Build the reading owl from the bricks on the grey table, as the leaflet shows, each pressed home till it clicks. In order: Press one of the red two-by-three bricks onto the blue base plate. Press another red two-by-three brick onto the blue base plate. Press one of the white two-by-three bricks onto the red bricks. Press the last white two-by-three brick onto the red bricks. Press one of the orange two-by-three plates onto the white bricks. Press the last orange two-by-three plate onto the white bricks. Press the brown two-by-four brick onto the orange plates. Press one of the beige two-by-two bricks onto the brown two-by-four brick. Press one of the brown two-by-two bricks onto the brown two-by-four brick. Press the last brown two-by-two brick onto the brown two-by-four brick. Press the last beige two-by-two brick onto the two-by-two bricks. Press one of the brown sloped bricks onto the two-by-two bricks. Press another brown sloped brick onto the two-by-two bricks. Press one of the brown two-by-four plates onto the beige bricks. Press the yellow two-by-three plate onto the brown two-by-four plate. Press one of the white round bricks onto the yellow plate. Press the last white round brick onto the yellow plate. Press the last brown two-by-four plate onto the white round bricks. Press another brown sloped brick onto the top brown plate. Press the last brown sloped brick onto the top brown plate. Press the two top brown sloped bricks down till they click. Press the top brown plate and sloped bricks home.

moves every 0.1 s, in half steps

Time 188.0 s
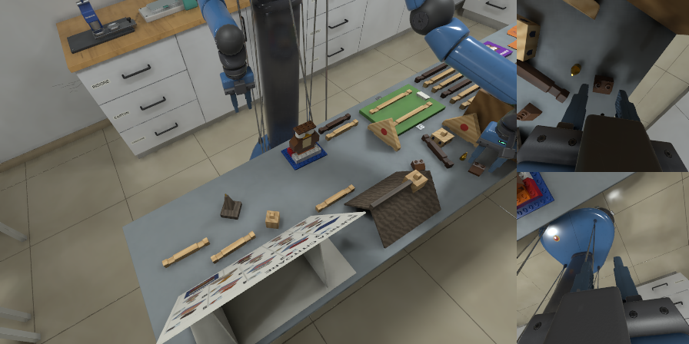C553 R471652429500600500403500475034e447589506 L646679376500600500572500431043e601593435

L500524500
L500524498500500500500
L500518500
L500510502
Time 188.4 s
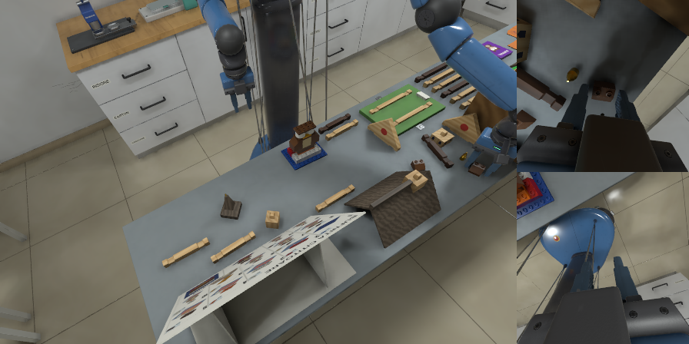C553 R471652429500600500403500475034e447589506 L646684376500600500573500432043e602591433

L500504500
hold
hold
L500500500500500500460
L500500500500500500460
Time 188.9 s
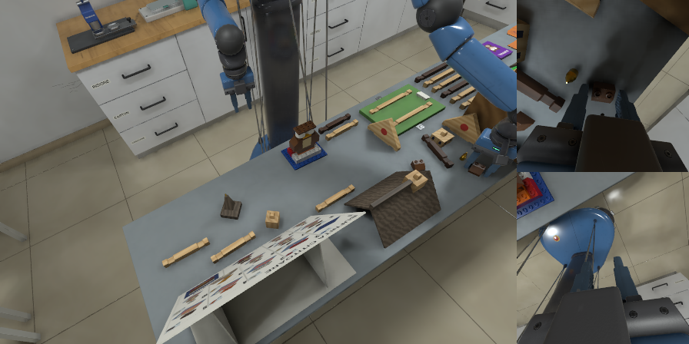C553 R470652430500600500403500475034e447589506 L646685376500600500573500432043e603591433

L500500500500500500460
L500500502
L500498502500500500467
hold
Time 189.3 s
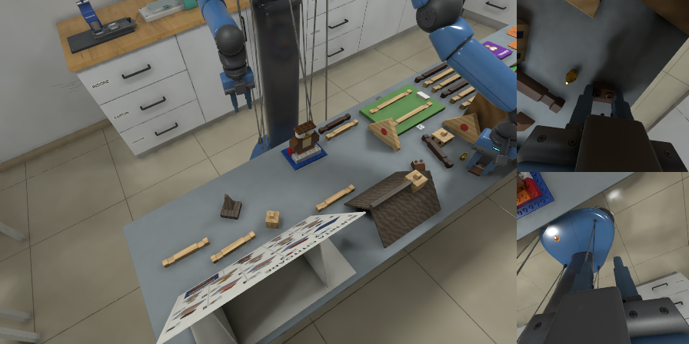C553 R471652429500600500403500475034e447589506 L646685376500600500573500432030e603591433

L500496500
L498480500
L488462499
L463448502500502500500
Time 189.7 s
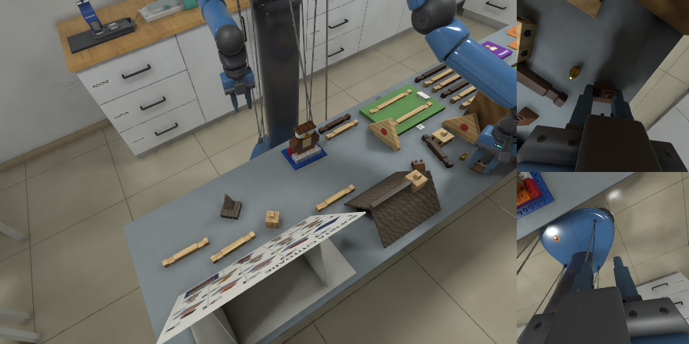C553 R471652429500600500403500475034e447589506 L645681376500600500573500432031e600594436

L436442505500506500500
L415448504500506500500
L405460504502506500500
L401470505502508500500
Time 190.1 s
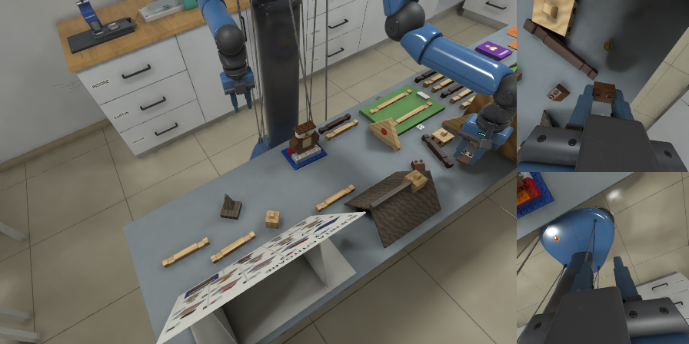C553 R470652430500600500403500475034e447589506 L628669377501600500570499428030e588602445

L399474505500508502500
L400478507500508502500
L400478509502508502500
L397478511502510500500
